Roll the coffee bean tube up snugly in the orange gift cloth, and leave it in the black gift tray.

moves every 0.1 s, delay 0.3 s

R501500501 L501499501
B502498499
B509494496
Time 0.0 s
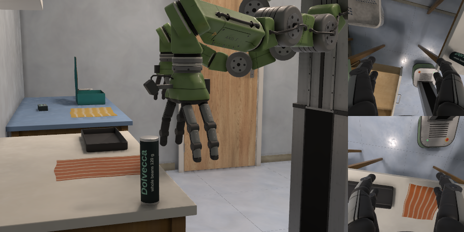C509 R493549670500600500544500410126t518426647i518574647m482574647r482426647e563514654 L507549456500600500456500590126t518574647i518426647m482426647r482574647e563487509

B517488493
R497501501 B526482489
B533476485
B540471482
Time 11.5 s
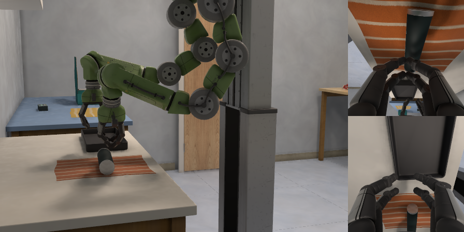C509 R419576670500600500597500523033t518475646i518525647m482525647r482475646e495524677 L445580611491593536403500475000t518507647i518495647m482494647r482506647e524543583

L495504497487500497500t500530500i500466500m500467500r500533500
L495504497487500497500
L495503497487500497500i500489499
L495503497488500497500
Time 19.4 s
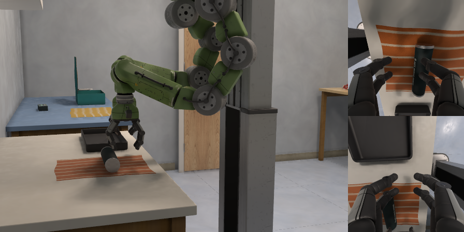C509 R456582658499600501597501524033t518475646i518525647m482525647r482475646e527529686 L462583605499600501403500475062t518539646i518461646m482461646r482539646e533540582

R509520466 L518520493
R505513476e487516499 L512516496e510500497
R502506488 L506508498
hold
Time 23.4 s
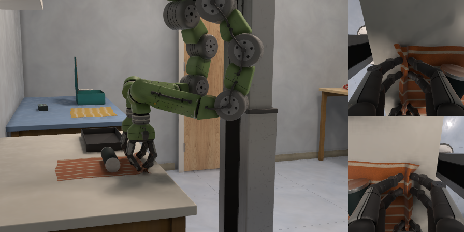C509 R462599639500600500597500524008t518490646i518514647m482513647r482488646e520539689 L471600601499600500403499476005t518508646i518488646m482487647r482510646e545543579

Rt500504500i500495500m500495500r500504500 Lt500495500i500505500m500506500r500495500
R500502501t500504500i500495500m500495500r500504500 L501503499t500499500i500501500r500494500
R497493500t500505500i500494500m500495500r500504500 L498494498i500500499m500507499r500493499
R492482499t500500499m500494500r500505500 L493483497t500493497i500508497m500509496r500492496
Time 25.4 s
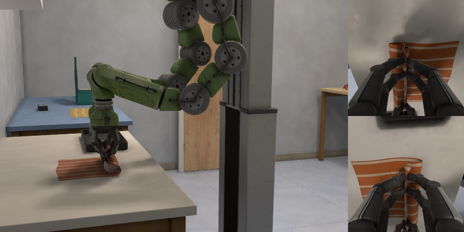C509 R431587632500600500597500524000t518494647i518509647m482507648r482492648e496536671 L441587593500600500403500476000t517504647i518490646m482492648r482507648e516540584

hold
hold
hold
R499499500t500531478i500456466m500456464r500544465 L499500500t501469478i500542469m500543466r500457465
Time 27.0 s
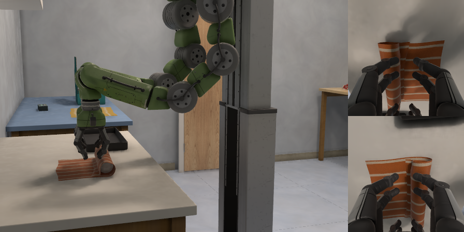C509 R425584629500600500597500524029t518478647i518522647m482525646r482477646e492534669 L434584592500600500403500476029t518522647i518477646m482477647r482523647e511537585

R538504501 L534503517
R520503500 L518503509
R506502500
L500501500
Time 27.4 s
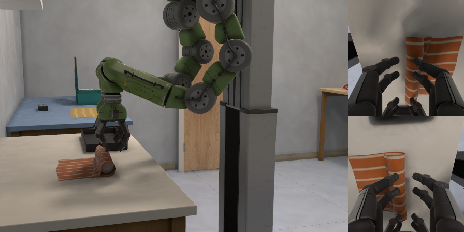C509 R447582630499600500597501524028t518478647i518522647m482522647r482478646e506536677 L454582601499600500403499476028t518522647i518478646m482478647r482523646e526539584

R500500500
hold
hold
R503499500 L502499501
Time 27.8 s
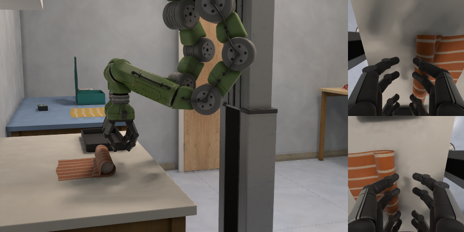C509 R448583630500600500597500524028t518478647i518522647m482522647r482478646e507536677 L455583602500600500403500476028t518522647i518478646m482478647r482523646e527540584

L503499501
hold
R501499500
hold
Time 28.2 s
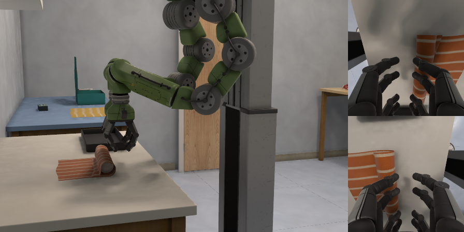C509 R448583630500600500597500524028t518478647i518522647m482522647r482478646e507536677 L455583602500600500403500476028t518522647i518478646m482478647r482523646e527539584

hold
R495507499t500502499i500496499m500497499r500503499 L494507499t500498499i500502499m500503499r500498499
R489515497t500507498i500490497m500491497r500509497 L489515497t500494498i500508498m500508498r500492498
R490516498t500502499i500497499m500497499r500503499 L490516497t500498500i500502500m500502500r500498500
R493511498t500499501i500502501m500501501r500498501 L492511498t500495498i500507498m500507498r500493498
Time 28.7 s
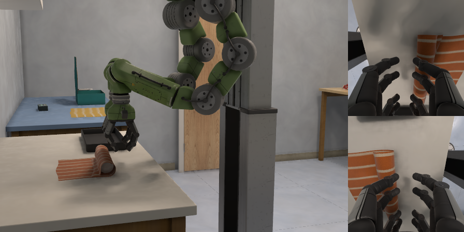C509 R448584630500600500597500524027t518478647i518521647m482522647r482478646e506536677 L454584602500600500403500476027t518521647i518478646m482478646r482522646e527540584

R485503497m500504502r500496502 L486503497t500503501i500497501m500497501r500503501
R476496494 L476496494
R469495493 L469495492
R467499492t500498500i500501500 L467499492t500504502
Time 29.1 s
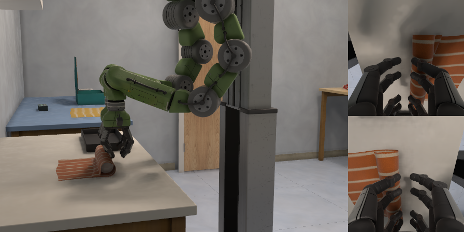C509 R443589629500600500597500524022t518480646i518518646m482519646r482481646e503538674 L450589601500600500403500476017t518517645i518484645m482484645r482517645e523541585

R467504492 L467504492t500504502
R468506493 L468505492t500502500r500502501
R470502493r500498501 L469501493t500500499
R470496493t500501500 L470495493
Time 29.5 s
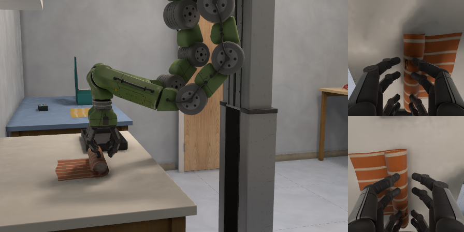C509 R428587625500600500597500524026t518479646i518521647m482521647r482481646e491536667 L435588597500600500403500476026t518521647i518480646m482480646r482519645e510539586

R469495493 L470496493t500499500i500499501
R468499492 L468499492
R468504492 L468504492m500499501
R471505493 L470506493
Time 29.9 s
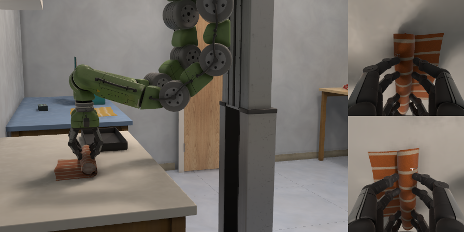C509 R414587622501600500597499524026t518479646i518521646m482521647r482479647e480533661 L421587594500600500403500476025t518521646i518480646m482480646r482521647e497535586

R484495496 L483504496i500498501
R500483500m500501500 L496501499
R525482506 Li500499500
R545489511 Lm500499500
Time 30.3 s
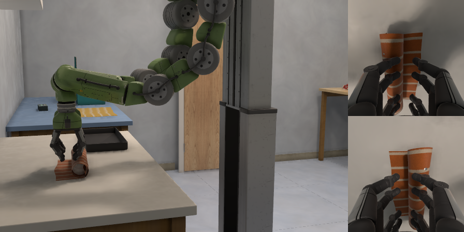C509 R403588619501600500597499524025t518479646i518520646m482520647r482479647e470529656 L409589591501600500403501476025t518521647i518480647m482480647r482521647e486531586

R552499513
R548506511
R525514506 L499500500i500499500
R501518500 L499498500
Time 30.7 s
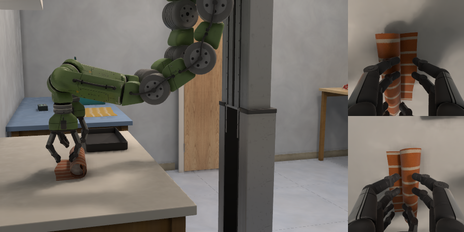C509 R417583622499600500597501524025t518479646i518521647m482521646r482479647e483533663 L410589591500600500403500476026t518521647i518479647m482479647r482521647e486531586

R482510495 L501489500
R473499493 L507480501
R469495492 L526485506
R470499493t500498501 L540498510i500501500
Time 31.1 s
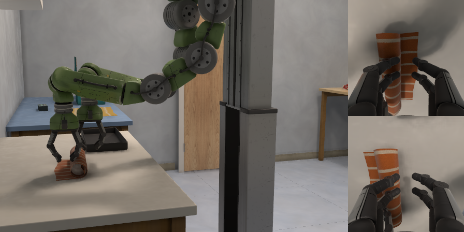C509 R420588623500600500597500524025t518480646i518521647m482521646r482479646e485535664 L409587591500600500403500476026t518521647i518479647m482479647r482521647e486531586

R470503493 L526511506
R469505493 L500517500
R468502493 L480510495
R467496492 L471500493
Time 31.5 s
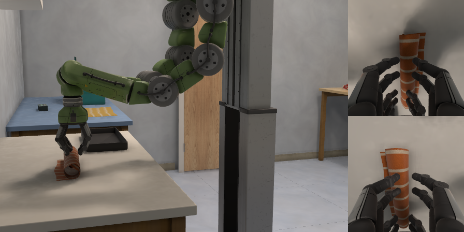C509 R407587620500600500597500524026t518479647i518521647m482521646r482480646e473531658 L420585593499600500403499476026t518521647i518479647m482479647r482521647e497535586

R467495492 L468498493
R468500492 L468500493t500502501
R469504493 L469503492t500502501
R472505494e471473489 L472505493t500501500
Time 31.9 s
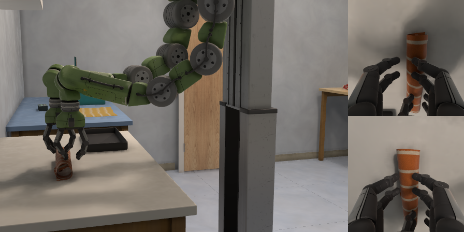C509 R392587616501600500597499524026t518479647i518521646m482521646r482479647e460524652 L409587591500600500403500476025t519520646i518479647m482479647r482521646e486531586

R483503496 L483502496
L495499499
Lt500499500m500501500
hold
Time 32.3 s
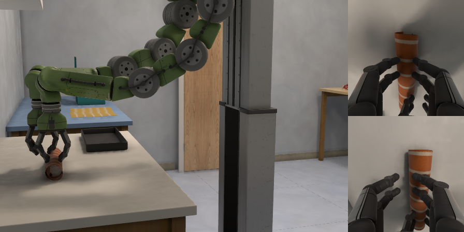C509 R380589613501600500597499524026t518479647i518521647m482521646r482479647e449514648 L397589588501600500403501476026t519522647i518479647m482479647r482521647e475524585

hold
R500499500
L499500500
L499500499
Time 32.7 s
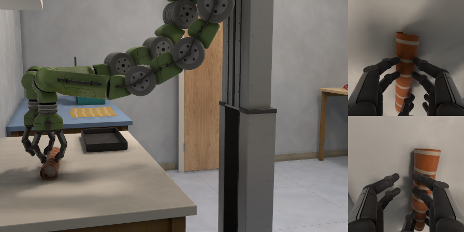C509 R381589613500600500597500524026t518479647i518521647m482521646r482479647e449515648 L398589588500600500403500476025t519521647i518479647m482479647r482521647e475524585

hold
Lm500499500
hold
hold
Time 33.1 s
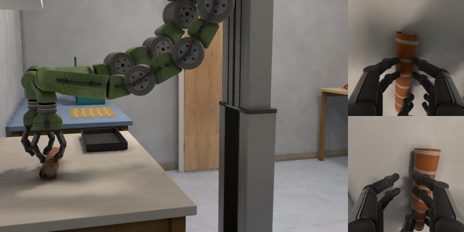C509 R380589613500600500597500524026t518479647i518521647m482521646r482479647e449514648 L397589588500600500403500476025t519521647i518479647m482479646r482521647e475524585

hold
R502489500t500498500i500503500m500503500r500497500 L501500500
R503480500t500492500i500509500m500508500r500492500
R507483501500501500500t500487500i500514500m500513500r500487500
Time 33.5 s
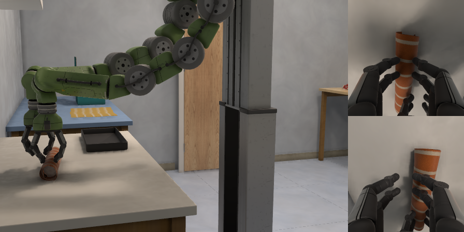C509 R380589613500600500597500524026t518479647i518521647m482521646r482479647e449514648 L397589588500600500403500476025t519521647i518479647m482479646r482521647e475524585

R512492503500502500500t500483500i500517500m500517500r500483500 Lm500501501
R516497505500503500500t500486500i500514500m500514500r500486500
R519500505500503500500
R519503505500503500500
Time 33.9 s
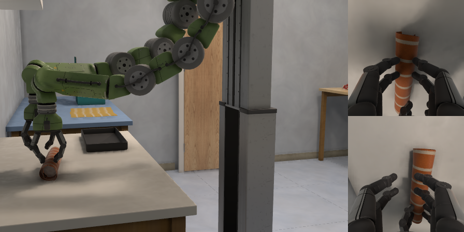C509 R383583614500600500597500523051t518466647i518533647m482532647r482467647e452516649 L397589588500600500403500476025t519521647i518479647m482478646r482521647e475524585

R517504504500503500500m500502500
R513506503
R509508502501501499500
R504509501
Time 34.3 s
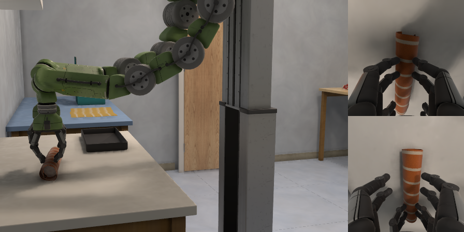C509 R389583615499600499598501519067t518458647i518541647m482541646r482459647e459522652 L397589588500600500403500476025t519521647i518479647m482479647r482521647e475524585

R501511500
R501514500
R501515500 L501499500
R501515500 L501489500
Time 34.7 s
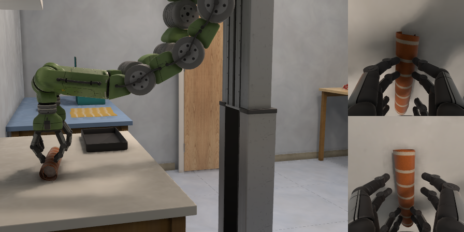C509 R392588616500600500598500517068t518458647i518542647m482542646r482459647e461523653 L397589588500600500403500476025t519521647i518479647m482479647r482521647e474524585

R501514499 L501479497
R503511494 L505475490
R504506488 L510477482m500500499
R505502481 L517482473
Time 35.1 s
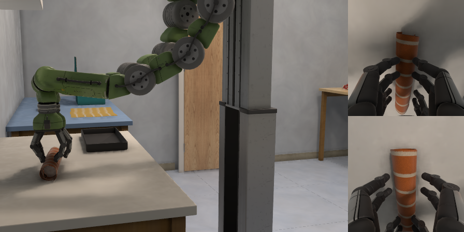C509 R392595616500600500598499517068t518458647i518542647m482542646r482459647e460525652 L397584587500600500403500476025t519521647i518479647m482479647r482521647e475523585

R505500477 L523486468
R505499476 L528490467
R505499479 L527493470
R504499488 L518496482
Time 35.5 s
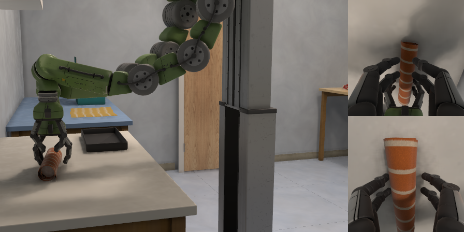C509 R393597610500600500598500517068t518458647i518542647m482542646r482458647e459524648 L402577579499600500403499476025t519521647i518479647m482480646r482521647e481525580

hold
L501499501
hold
hold
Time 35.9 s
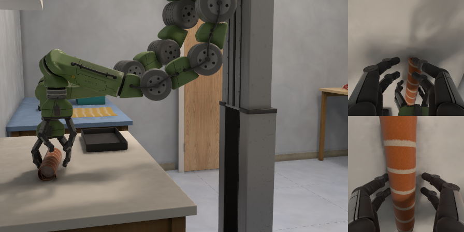C509 R395597602500600501598500517068t518458647i518542647m482542646r482458647e458522645 L411575568499600501403499476025t519521647i518479647m482479646r482521647e487527577

hold
L502499500
hold
L502499501
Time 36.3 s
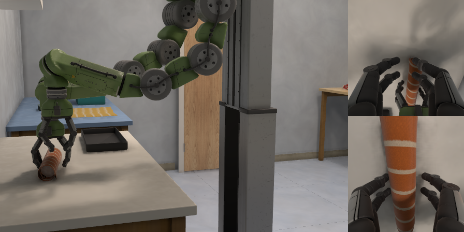C509 R395597603500600500598500517068t518458647i518542647m482542646r482458647e458522645 L411575569500600500403500476025t519521647i518479647m482479646r482521647e486527577

hold
hold
hold
R501499499t500505500i500495500m500495500r500505500 L511497491t500506500i500494500m500494500r500505500
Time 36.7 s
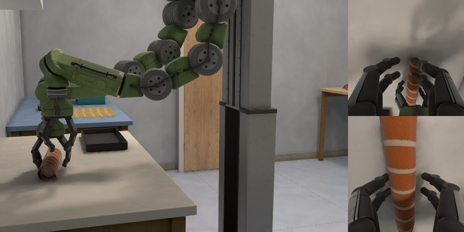C509 R395597603500600500598500517068t518458647i518542647m482542646r482458647e458522645 L411574569500600500403500476025t519521647i518479647m482479646r482521647e487527577

R502500497 L521496481t500511500i500489500m500489500r500511500
Rt500505500i500495500m500495500r500505500 L523496479t500516500i500484500m500484500r500515500
Rt500505500i500495500m500495500r500505500 L520497482i500487500m500487500r500513500
Rt500505500i500495500m500495500r500505500 L515498486r500508500
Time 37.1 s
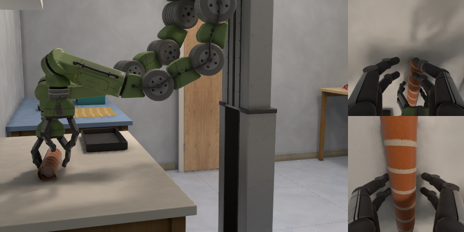C509 R395597602500600500598500518060t518462647i518538647m482538647r482462647e458522645 L416574564499600500403500476040t519528647i518473647m482473646r482528647e490528576

R500499501t500505500i500495500m500495500r500505500 L510499490
Rt500506500i500495500m500495500r500505500
Rt500506500i500495500m500495500r500505500 L502499499
Rt500506499i500495500m500495500r500505500
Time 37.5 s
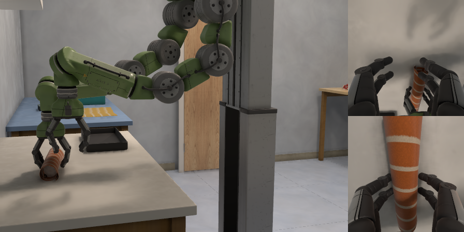C509 R395597602500600500598500517051t518466647i518533647m482533647r482466647e458522644 L422573558499600501403500476059t519537647i518463647m482463646r482537647e495529574

Rt500504499r500506500
Rt500502499i500494499
Ri500498499m500499499r500506499
R501500502t500505499i500494499m500495499 L500499501
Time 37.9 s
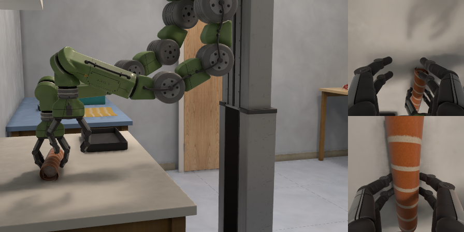C509 R395597602500600500598500518049t518468647i518533647m482533647r482468647e458522644 L422573558500600500403500476059t519537647i518462647m482462646r482538647e496529574

Rt500511498i500487497m500487497r500514496
Rt500515496i500478495m500479495r500521494
Rt500516496i500477494m500477494r500523493
R501500501
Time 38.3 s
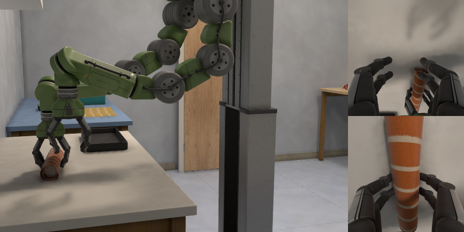C509 R395597602500600500598500517048t518469647i518533647m482534647r482469647e458522645 L422573558500600500403500476059t519537647i518462647m482462646r482538647e495529574

hold
hold
hold
R503484508
